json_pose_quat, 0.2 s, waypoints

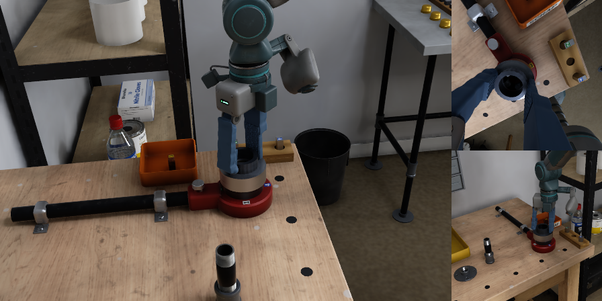R 595 -182 92, -1 0 -100, -88 -47 0, 53. Camera 862 514 594, -25 -79 -55, -94 33 -5
{"arm": {"position": [0.595, -0.182, 0.092], "rotation": [0.000, 0.857, -0.516, -0.004], "gripper": 0.053}}

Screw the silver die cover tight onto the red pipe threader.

{"arm": {"position": [0.593, -0.170, 0.094], "rotation": [0.002, 0.731, -0.683, -0.002], "gripper": 0.043}}
